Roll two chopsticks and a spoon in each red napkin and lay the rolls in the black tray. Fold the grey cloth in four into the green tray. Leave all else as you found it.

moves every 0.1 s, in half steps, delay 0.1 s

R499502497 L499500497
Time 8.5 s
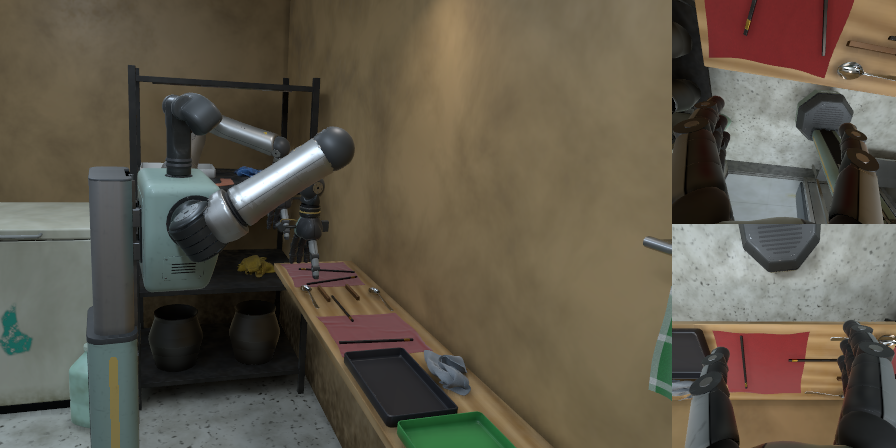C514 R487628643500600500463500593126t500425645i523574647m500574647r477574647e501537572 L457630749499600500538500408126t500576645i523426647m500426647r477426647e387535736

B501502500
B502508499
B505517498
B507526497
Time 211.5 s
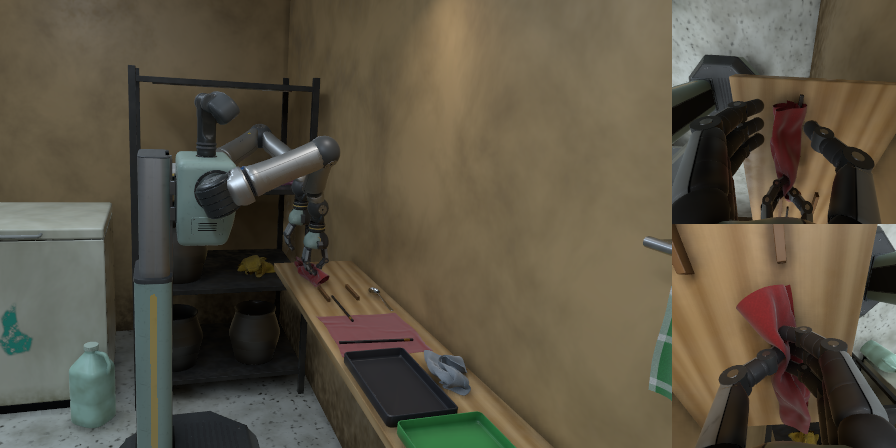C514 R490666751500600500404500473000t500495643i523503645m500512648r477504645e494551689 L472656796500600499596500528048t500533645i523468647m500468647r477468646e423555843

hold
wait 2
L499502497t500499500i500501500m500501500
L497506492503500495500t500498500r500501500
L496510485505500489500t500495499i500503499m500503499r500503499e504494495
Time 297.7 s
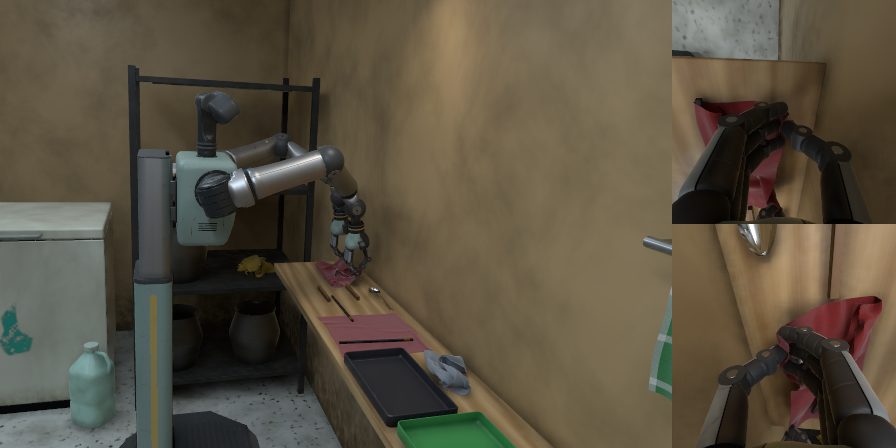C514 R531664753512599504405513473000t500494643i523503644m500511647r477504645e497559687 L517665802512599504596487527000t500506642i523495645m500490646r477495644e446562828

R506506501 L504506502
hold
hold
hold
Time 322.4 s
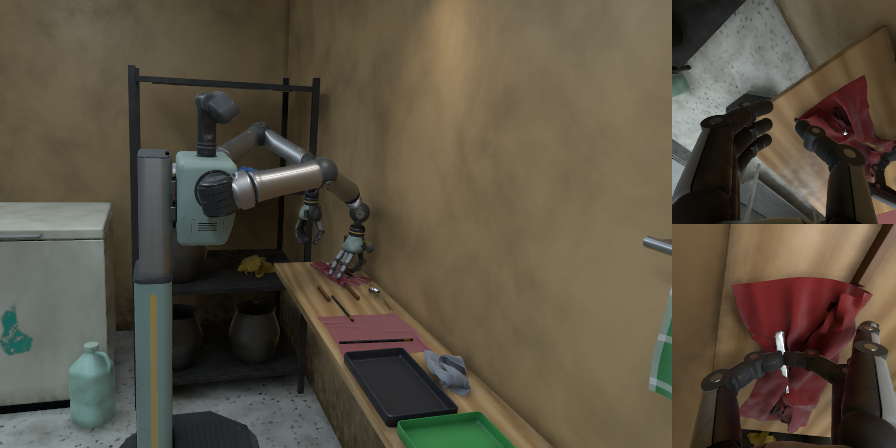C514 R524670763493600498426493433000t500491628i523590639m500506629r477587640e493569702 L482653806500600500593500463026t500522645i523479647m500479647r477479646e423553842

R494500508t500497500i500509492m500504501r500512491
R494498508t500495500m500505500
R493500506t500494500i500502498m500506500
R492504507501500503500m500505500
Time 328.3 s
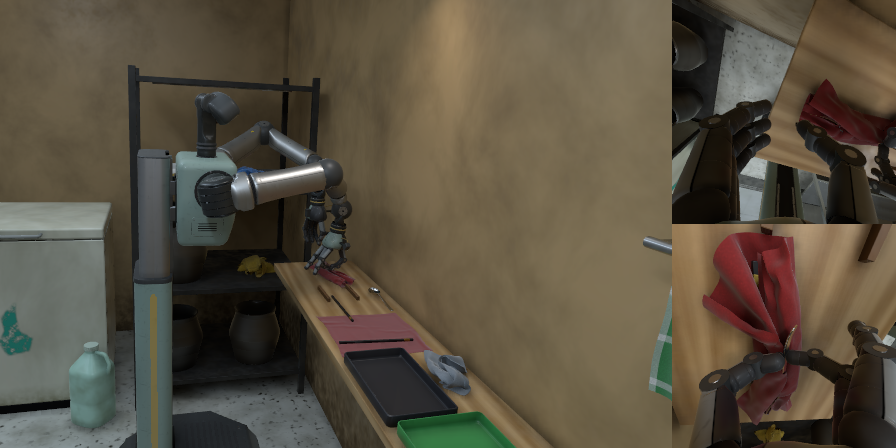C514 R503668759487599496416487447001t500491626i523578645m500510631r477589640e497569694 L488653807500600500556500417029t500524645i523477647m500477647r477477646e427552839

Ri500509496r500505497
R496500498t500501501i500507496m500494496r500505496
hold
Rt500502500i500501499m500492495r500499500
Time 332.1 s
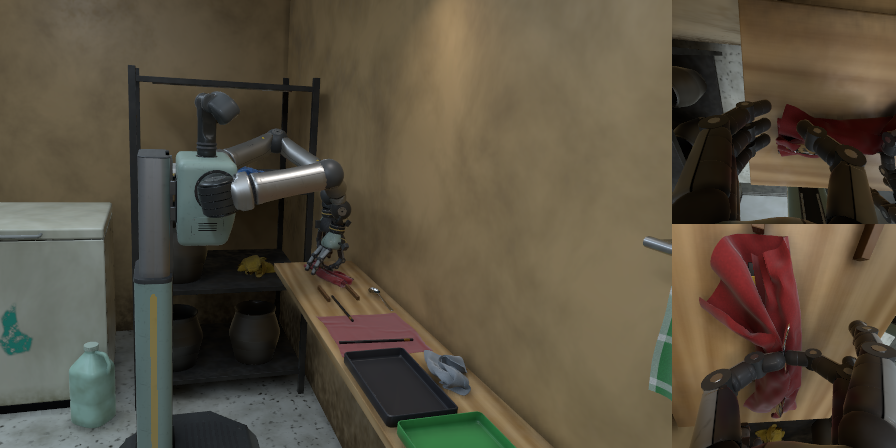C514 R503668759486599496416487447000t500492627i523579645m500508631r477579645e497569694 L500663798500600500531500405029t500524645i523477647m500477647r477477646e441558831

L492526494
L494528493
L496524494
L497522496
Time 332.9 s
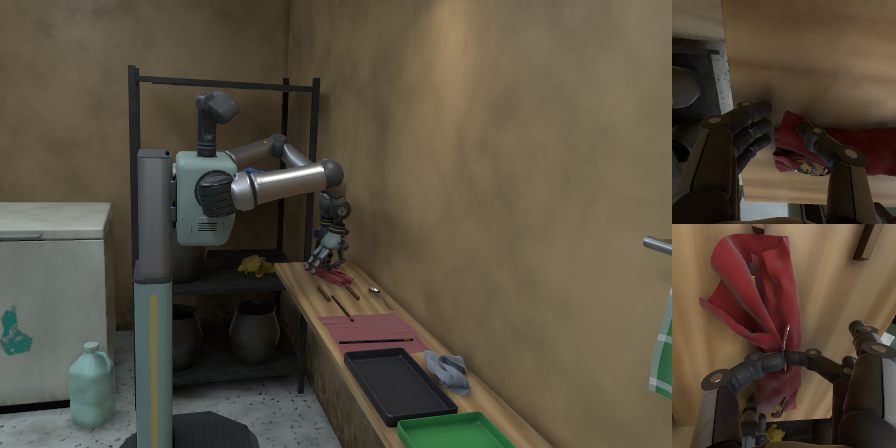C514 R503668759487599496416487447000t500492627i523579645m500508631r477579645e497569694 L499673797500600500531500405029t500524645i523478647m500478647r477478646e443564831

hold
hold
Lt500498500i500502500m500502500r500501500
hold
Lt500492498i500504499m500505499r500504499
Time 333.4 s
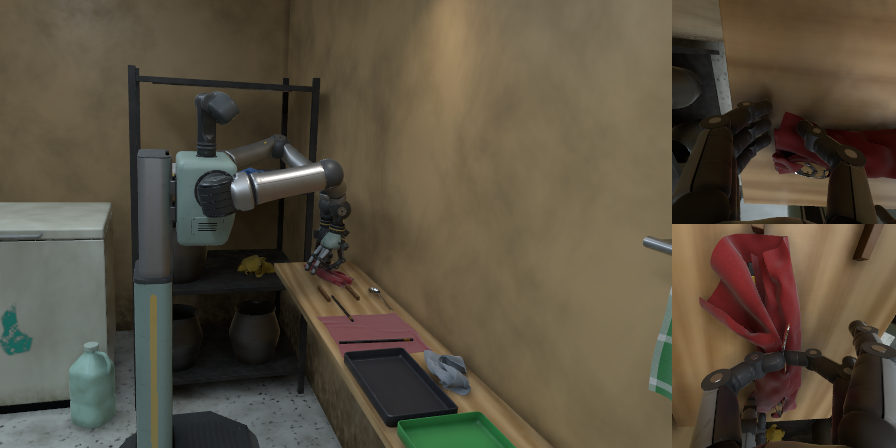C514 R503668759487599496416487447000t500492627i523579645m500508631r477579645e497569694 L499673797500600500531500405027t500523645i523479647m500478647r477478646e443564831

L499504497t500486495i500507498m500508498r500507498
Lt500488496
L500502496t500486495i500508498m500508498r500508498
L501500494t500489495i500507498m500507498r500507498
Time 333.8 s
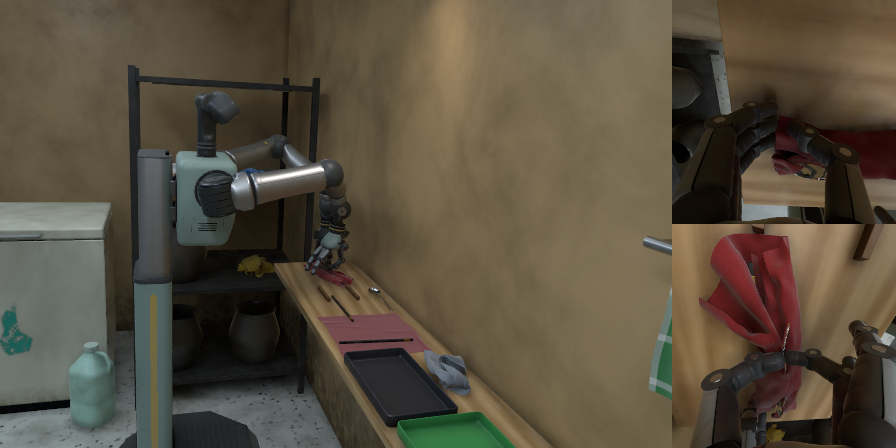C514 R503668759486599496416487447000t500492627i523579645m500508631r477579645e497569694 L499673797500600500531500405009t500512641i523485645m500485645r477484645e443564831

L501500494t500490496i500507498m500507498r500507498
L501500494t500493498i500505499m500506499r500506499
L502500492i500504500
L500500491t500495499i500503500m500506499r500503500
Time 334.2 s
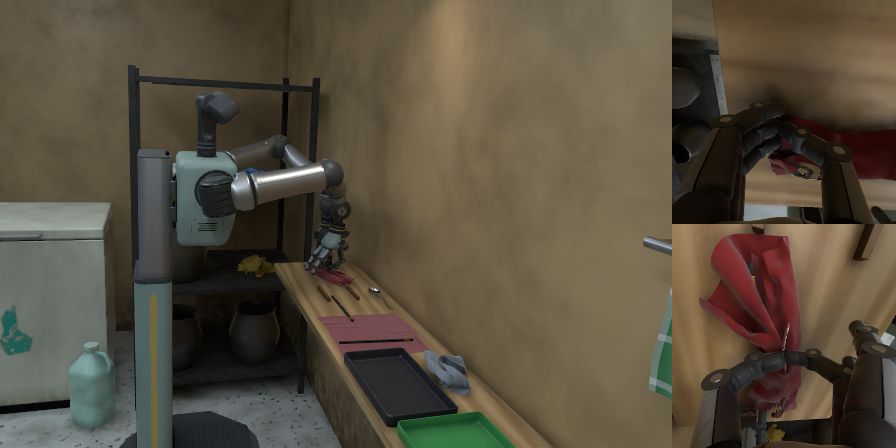C514 R503668759487599496416487447000t500492627i523579645m500508631r477579645e497569694 L499673796500600500531500405000t500503639i523493643m500490645r477493643e444564830

L500500491t500495498i500503500m500507498r500503500
L501500494t500510506i500494503m500498501r500494503
L501500494t500511506m500498501
Lt500504502i500498501m500501500r500497501
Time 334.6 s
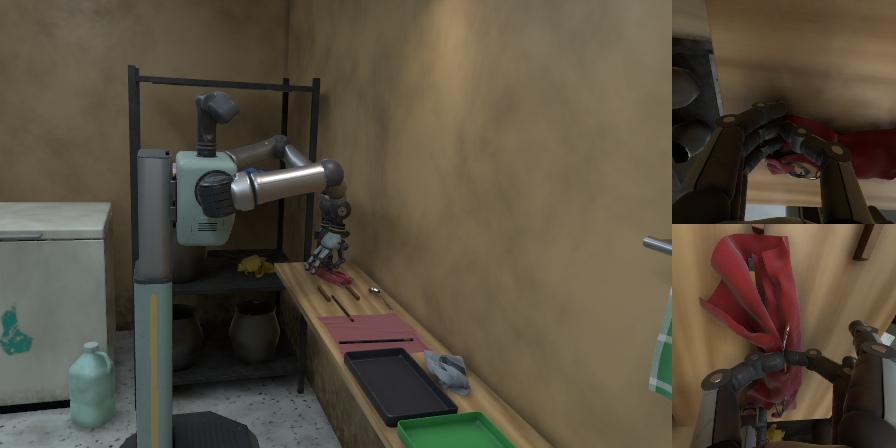C514 R503668759487599496416487447000t500492627i523579645m500508631r477579645e497569694 L500673795500600500531500405000t500506641i523492645m500489645r477491645e445564830

L500500496t500493497i500505499m500505499r500504499
Lt500485492i500509497m500508497r500508497
Lt500486493i500508497m500508497r500508497
L497502496t500488494i500506498m500508497r500506498
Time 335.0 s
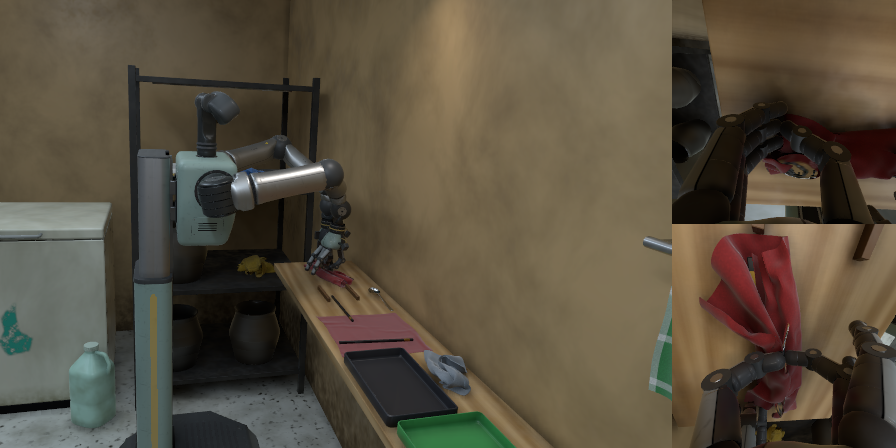C514 R503668759486599496416487447000t500492627i523579645m500508631r477579645e497569694 L500673794500600500531500405000t500503640i523496644m500490645r477494644e445564830

Lm500509497r500504499
Lt500507505i500495504m500501501r500495504
Lt500505505i500497504m500503501r500497504
Lt500503504i500499503m500504500
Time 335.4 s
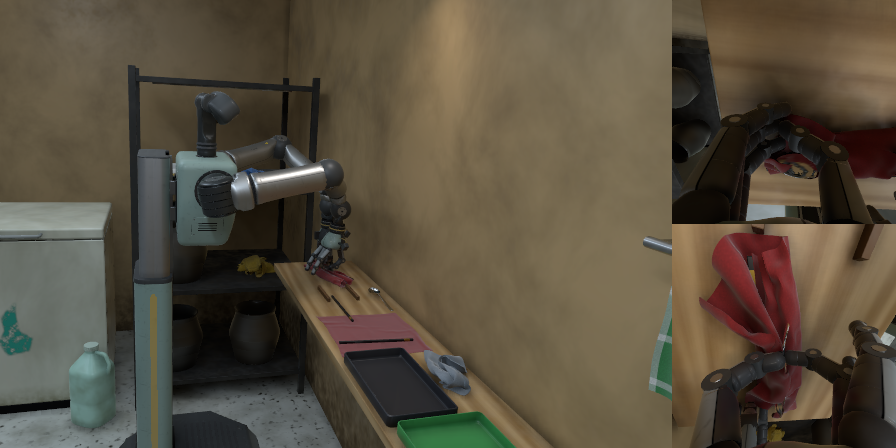C514 R503668759487599496416487447000t500492627i523579645m500508631r477579645e497569694 L500673794500600500531500405000t500505643i523496646m500490647r477495646e445564830

Lt500499502i500503501m500505500r500503501
L500502500t500496501i500504500m500506500r500504501
L500500500m500506499r500505500
L501496503m500508499
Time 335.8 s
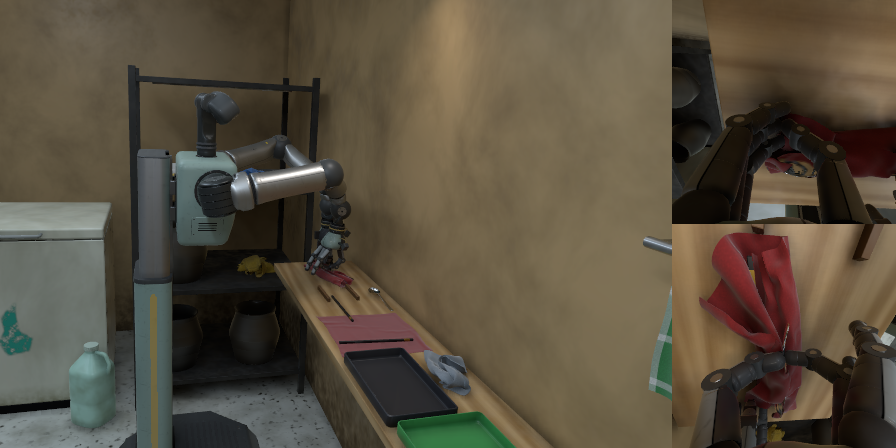C514 R503668759487599496416487447000t500492627i523579645m500508631r477579645e497569694 L500672794500600500531500405000t500505646i523499647m500491648r477497647e445564830

L501490507m500509499
L500486509t500489495i500504498m500509496r500504498
L501486507t500481490i500508496m500513494r500508496
L500488504t500476486i500510495m500516492r500510495
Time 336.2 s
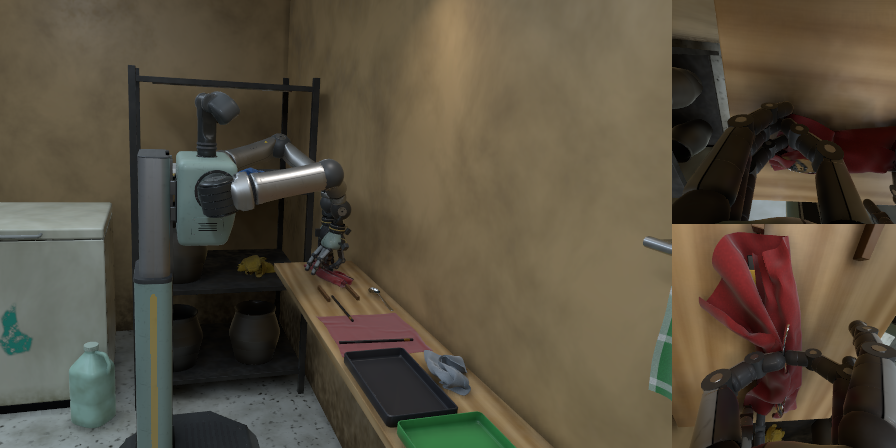C514 R503668759486599496416487447000t500492627i523579645m500508631r477579645e497569694 L500670796500600500531500405000t500504646i523502646m500491649r477502646e444563830

L499492502t500479487
hold
Lm500520491
hold
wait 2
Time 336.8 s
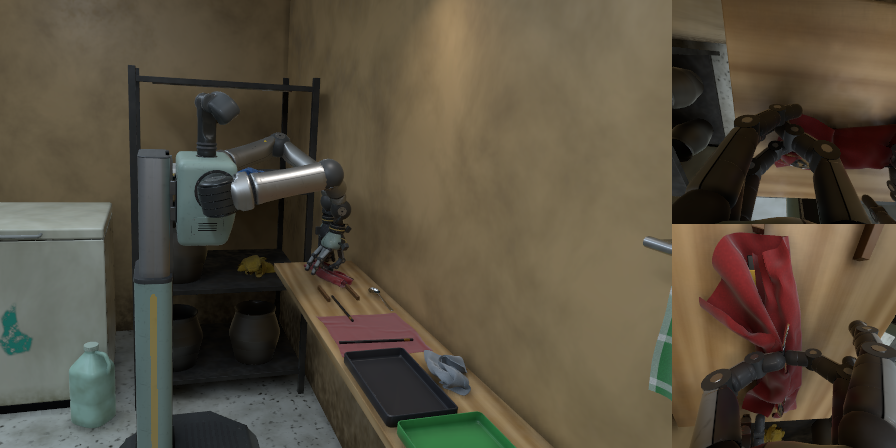C514 R503668759486599496416487447000t500492627i523579645m500508631r477579645e497569694 L500669797500600500531500405000t500498643i523510641m500487649r477510641e444562830

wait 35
L498498499t500487491i500498501m500519492r500498501
Lt500494496i500494503m500516495r500494503
L496496498t500506500i500486504m500509496r500486504
L496496498t500506501i500489504m500510497r500489504
L498494499t500507501i500489503m500505498r500489503
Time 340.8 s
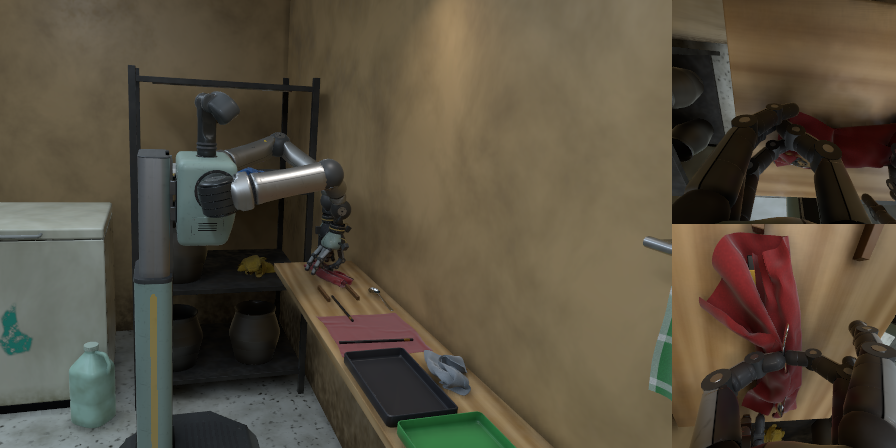C514 R503668759486599496416487447000t500492627i523579645m500508631r477579645e497569694 L500668797500600500531500405000t500503644i523502645m500490649r477502644e443561831

L497494501t500503500i500495501m500505498r500495501
L496494500t500504500i500494500m500500498r500494500
L496494498t500501500i500498500m500502498r500498500
L496494498t500504500i500495500m500498499r500495500
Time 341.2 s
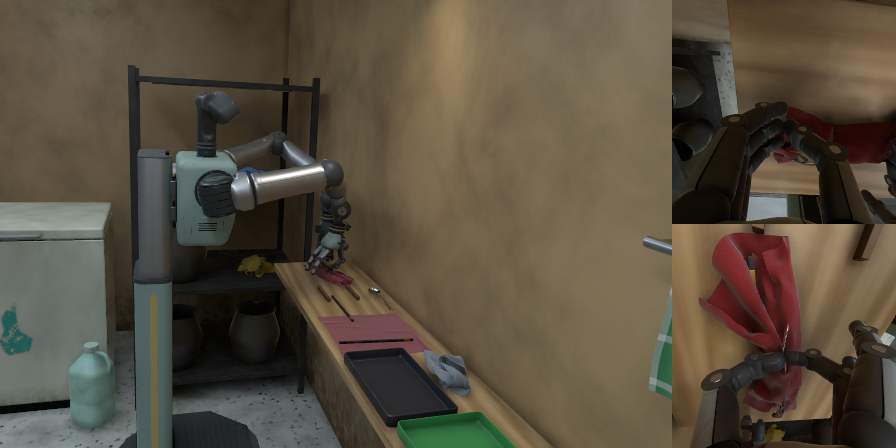C514 R503668759486599496416487447000t500492627i523579645m500508631r477579645e497569694 L500666797500600500531500405000t500508645i523494646m500492647r477494646e442561831

L496496500t500502500i500498501m500499500r500498501
L496496500t500505500i500495500m500496500r500495500
L496494498t500502500i500498500m500498500r500498500
Lt500505500i500495500m500496500r500496500
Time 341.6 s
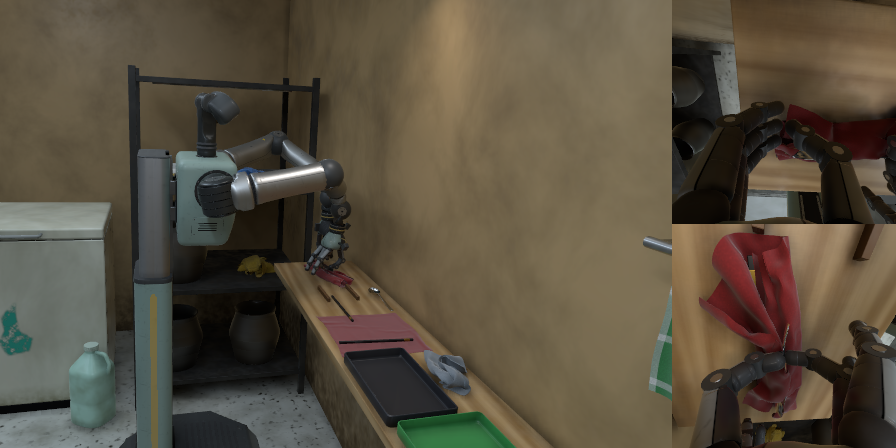C514 R503668759486599496416487447000t500492627i523579645m500508631r477579645e497569694 L499665797500600500531500405004t500511645i523490646m500490647r477490646e442560831

L498496499t500507500i500493500m500493500r500493500
L498498499t500510500i500490500m500490500r500490500
Lt500510500i500491500m500490500r500490500
hold
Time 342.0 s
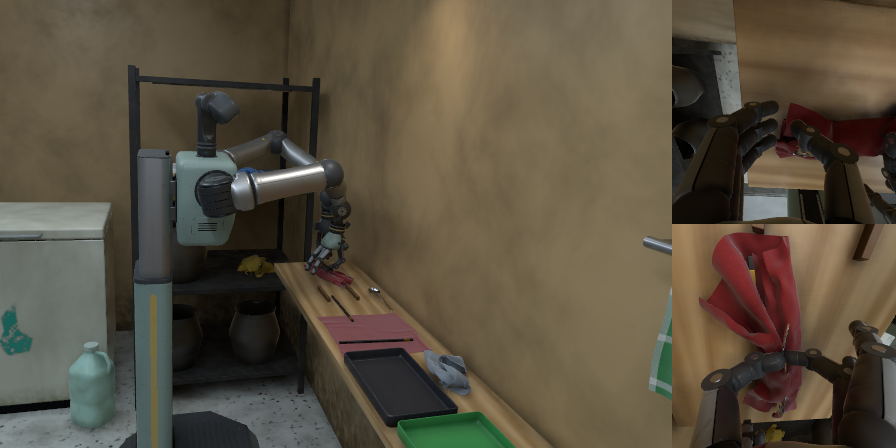C514 R503668759486599496416487447000t500492627i523579645m500508631r477579645e497569694 L499664797500600500531500405020t500519645i523482646m500482647r477482646e441560831

hold
L501502494t500499500i500501500m500501500r500501500
L502504490
L503506488t500496500i500504500m500505500r500504500
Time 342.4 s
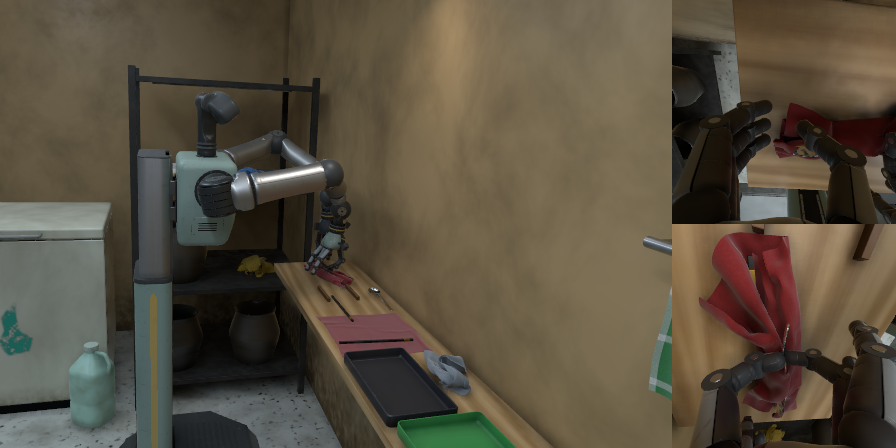C514 R503668759487599496416487447000t500492627i523579645m500508631r477579645e497569694 L499665797500600500531500405028t500523645i523479646m500478647r477478646e442560831

L503506488t500497499i500501500m500501500r500501500
L504506486t500494498i500503499m500503499r500502499
L505506485t500498500i500502500m500503500r500502500
L504508486t500497500i500504500m500505500r500504500
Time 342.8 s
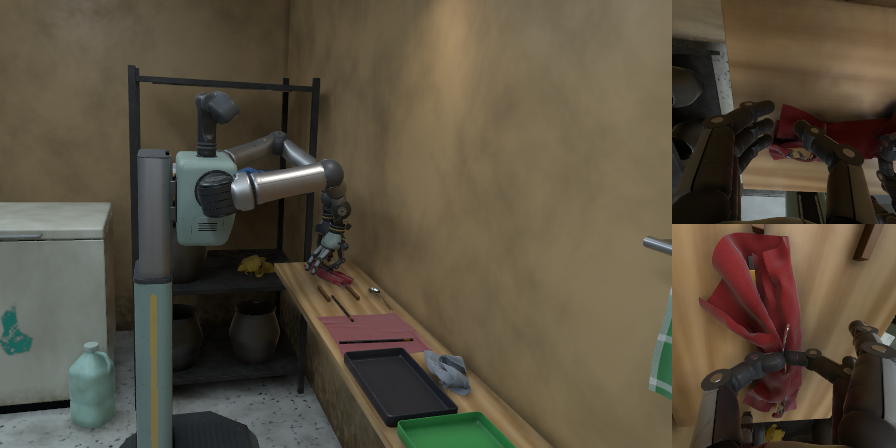C514 R503668759487599496416487447000t500492627i523579645m500508631r477579645e497569694 L501666794500600500531500405020t500519644i523481646m500481646r477481646e444561829

L503508488t500498501
L502508490t500497500i500504500m500505500r500504500
L502508492t500496500i500504500m500505500r500504500
L500510496t500496500i500504500r500504500
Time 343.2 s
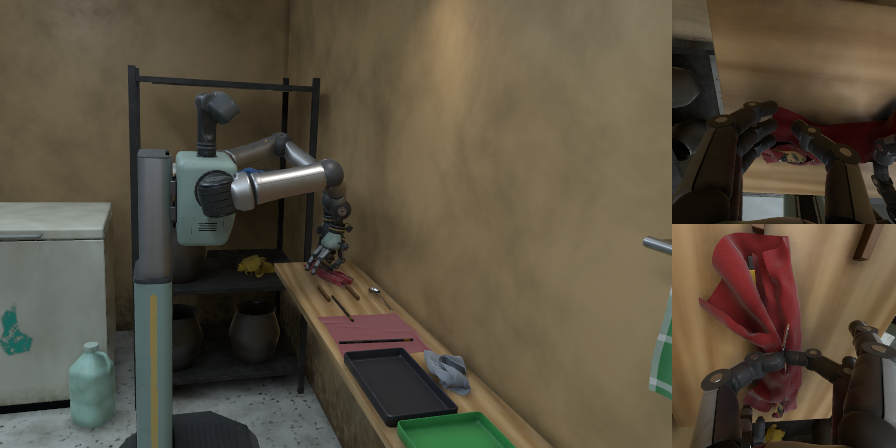C514 R503668759487599496416487447000t500492627i523579645m500508631r477579645e497569694 L502667792500600500531500405012t500516644i523485646m500486646r477485646e446562828

L500512496502500501500i500504500m500503500r500504500
L497514496504500502500t500499500i500500501m500501500r500500501
L497516496t500496499i500502500m500503500r500501500
L499518497504500500500t500498500m500501500r500502500
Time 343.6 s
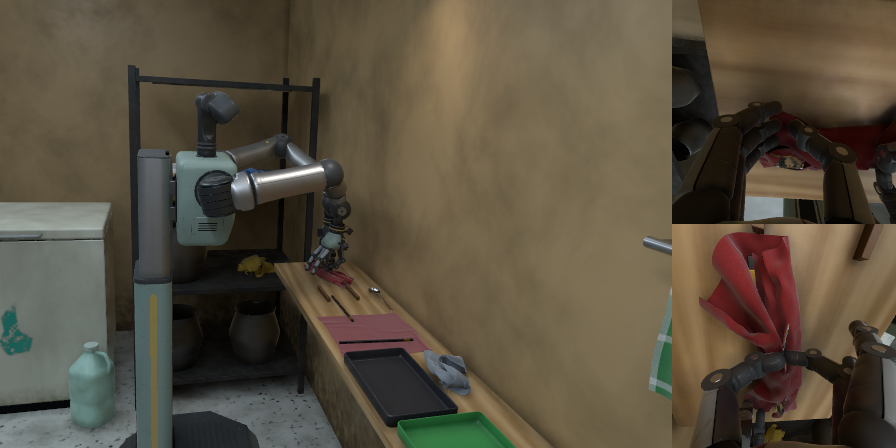C514 R503668759487599496416487447000t500492627i523579645m500508631r477579645e497569694 L502670792499600501531501405006t500513644i523489647m500490646r477488646e447563827

L499516497504500500500
L499514497504500502500t500501501r500501500
L499512497504500502500t500500501m500501500
L499510497t500496498i500502499m500503499r500502499
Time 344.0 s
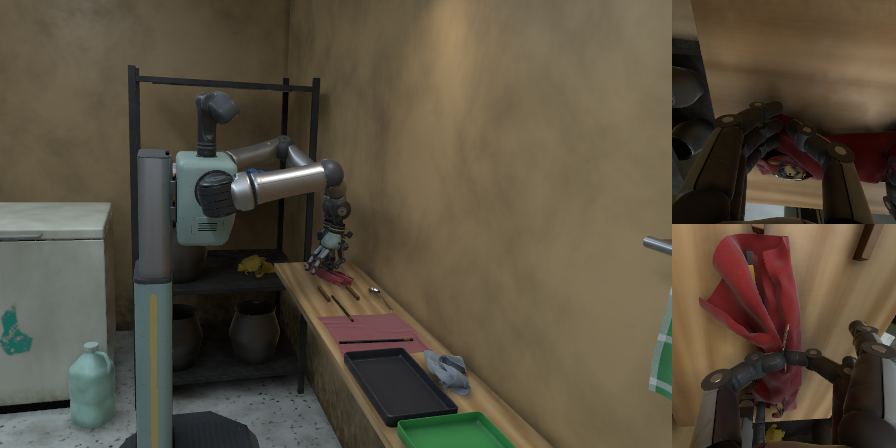C514 R503668759487599496416487447000t500492627i523579645m500508631r477579645e497569694 L502673791499600504531504405003t500512644i523490646m500491647r477490646e449564825

Lt500493497i500504498m500505498r500504499
Lt500493497i500505498
hold
Li500502500m500503499
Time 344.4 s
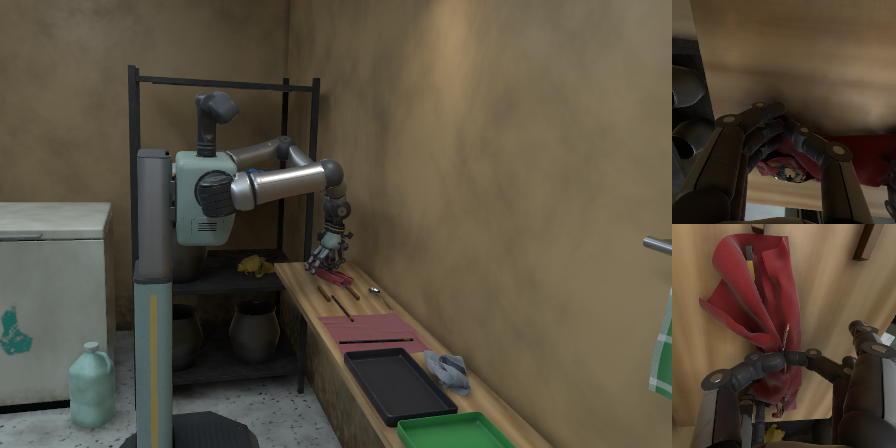C514 R503668759487599496416487447000t500492627i523579645m500508631r477579645e497569694 L502673791498600505531505405000t500507642i523493645m500493645r477493644e450564824

hold
Lt500497499
Lt500498500i500499501m500503500
Lt500499500m500502500r500499501
R500500496500502500500
R501500489500504500500 Lt500501500i500499500m500501500
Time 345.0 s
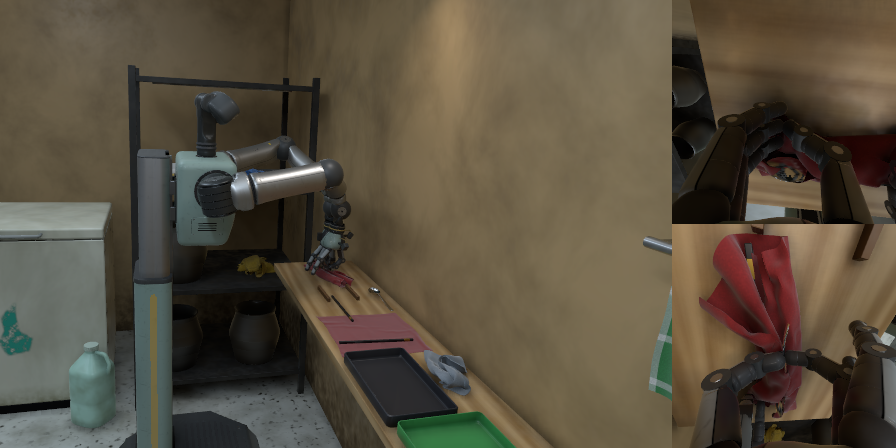C514 R503668759486599496416487448000t500492627i523579645m500508631r477579645e497569693 L502673791498600505531505405000t500507643i523494646m500493646r477494644e450564824

R501500485500506500500 Lt500501501r500498502
R499500484500506500500 Lt500502501i500498500
R500500482498508499500
R499500479498508499500 Lt500502501i500499501r500498501
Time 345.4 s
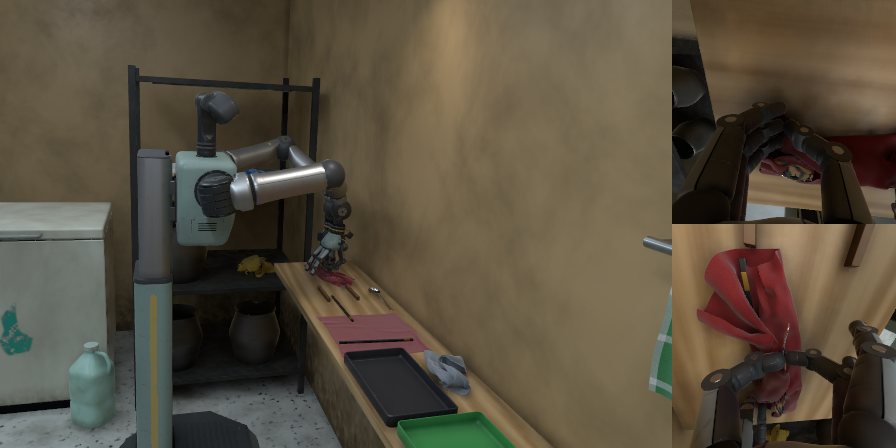C514 R503667756487599497414487451000t500492627i523579645m500508631r477579645e499569691 L502673791498600505531505405000t500508643i523493646m500493646r477494645e450564824

R500500478498508499500 Li500499501m500500501r500497501
R502500477498510499500 Lt500502501
R502500477500510500500
R501500474500510500500
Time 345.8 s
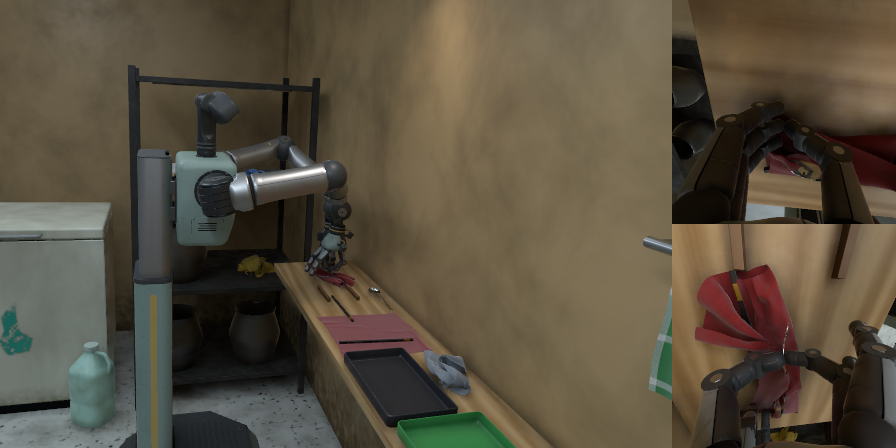C514 R503667752487599496410487458000t500492628i523579645m500507631r477579645e500569687 L502673791498600505531505405000t500510644i523492646m500493646r477493645e450564824

R499498473498510499500 Lt500501501m500499500r500498501
R500498476497510501500
R501500478497508501500
R499502479498508499500
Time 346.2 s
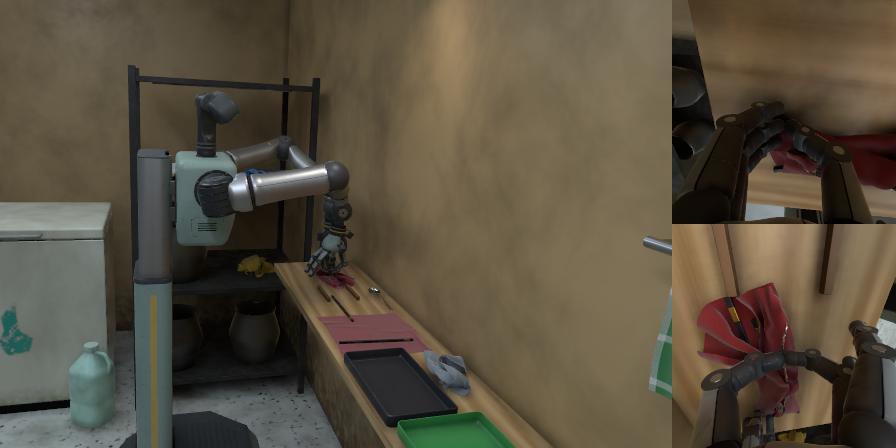C514 R504667747486599496407486465000t500492628i523579645m500507630r477579645e502569681 L502673791499600505531505405000t500510644i523492647m500493646r477492645e450564824

R499500479500508500500
R500500480500508500500e501488483
R501500483498508499500e498480490
R501500485498506499500e498486495
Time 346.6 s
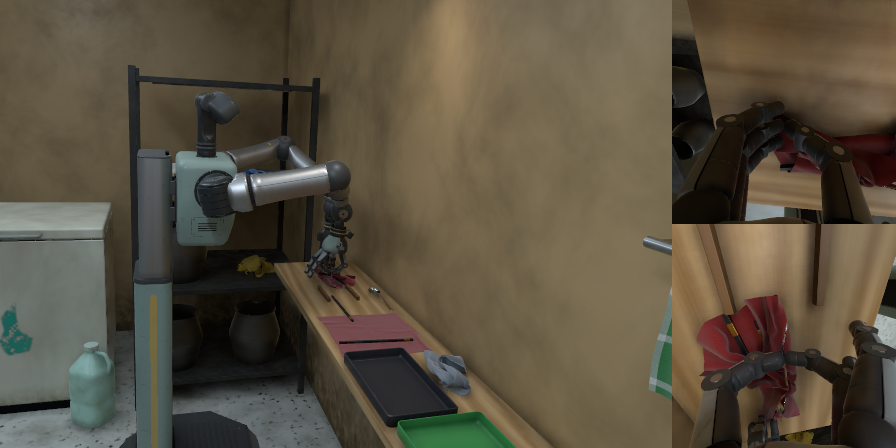C514 R504667742487599496405486471000t500492628i523579645m500507630r477579645e502567677 L502673791499600505531505405000t500509644i523492647m500493646r477493645e450564824

R500500491e499488493
Re499494497
R498500499
hold
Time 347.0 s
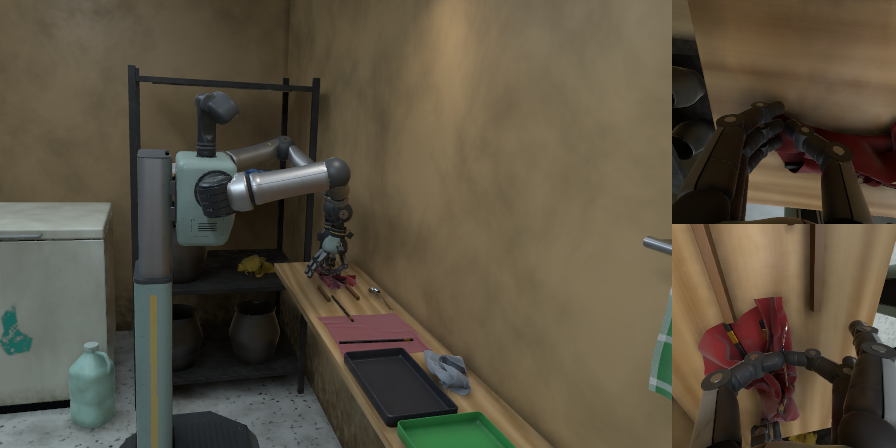C514 R504666741487599496405486473000t500492628i523579645m500507630r477579645e502566676 L502673791499600505531505405000t500509644i523492647m500493646r477493645e450564824

hold
hold
R500502500
hold
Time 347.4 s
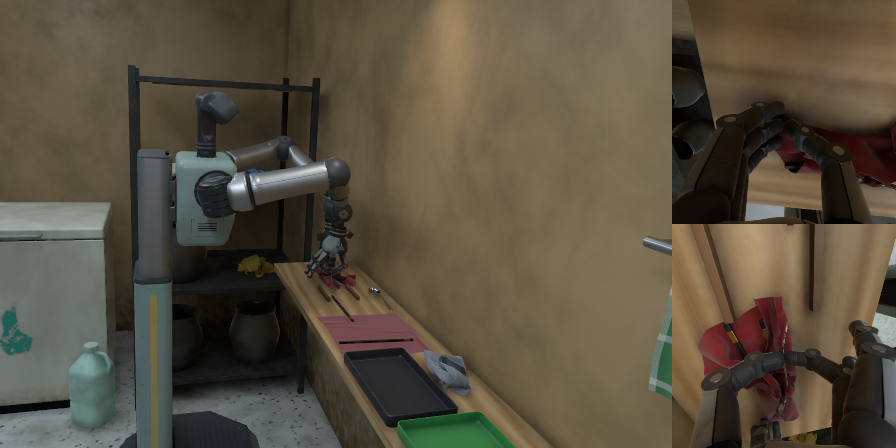C514 R504666741487599496405486473000t500492628i523579645m500507630r477579645e502566676 L502673791499600505531505405000t500509644i523492647m500493646r477493645e450564824

hold
hold
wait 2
L495496502498500499500
L495482502496500498500
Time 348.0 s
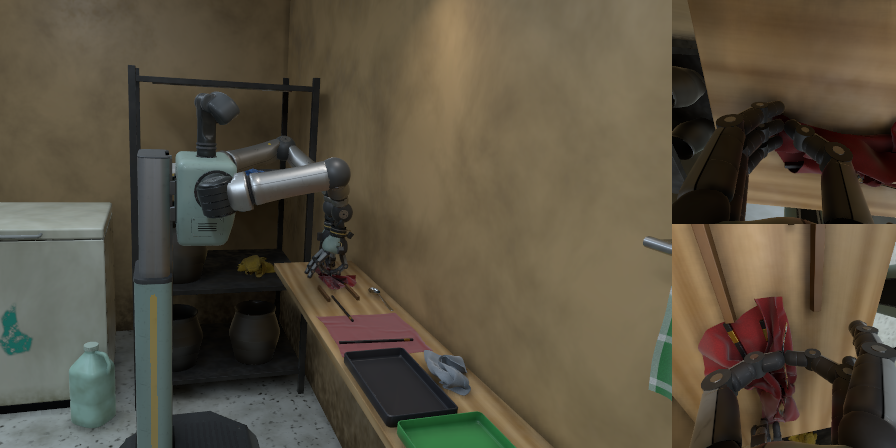C514 R504666741487599496405486473000t500492628i523579645m500507630r477579645e502566676 L502673791499600504531505405000t500510644i523492647m500493646r477493645e449564825

L495468502495500497500
L493462501495500497500i500499500m500498500
R498500499 L492472498t500501500
L490482493
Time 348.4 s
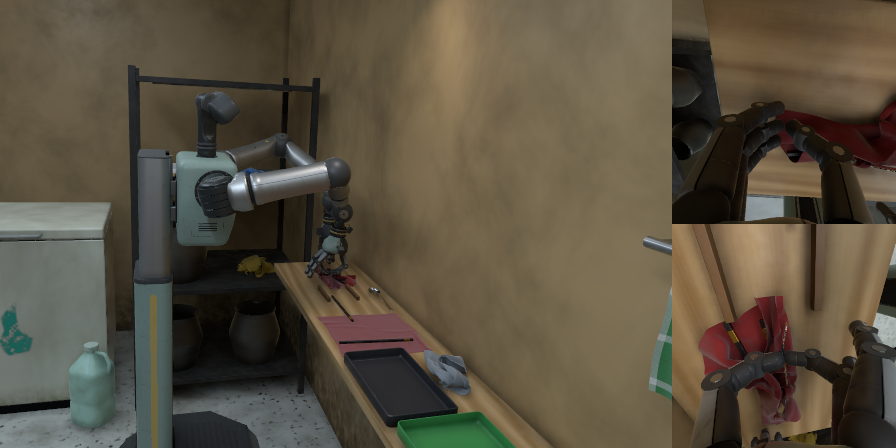C514 R504666741487599496405486473000t500492628i523579645m500507630r477579645e502566676 L501666792500600501531501405001t500510645i523491647m500492646r477491646e445561828

L483490485
L473496478
L474498481
L483500485
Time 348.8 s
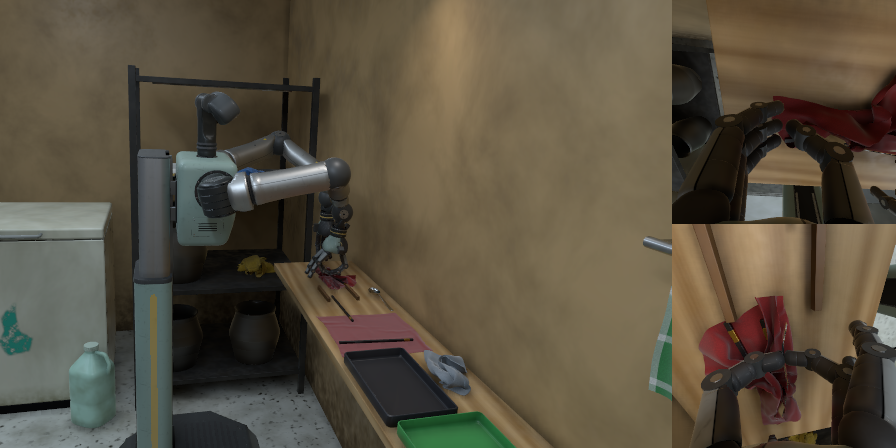C514 R504666742487599496405486473000t500492628i523579645m500507630r477579645e502566676 L497664788500600501531501405003t500511645i523491647m500491646r477491646e444560829

L490508489
L494516493e508500493
L497522496502500501500
L499526497504500502500
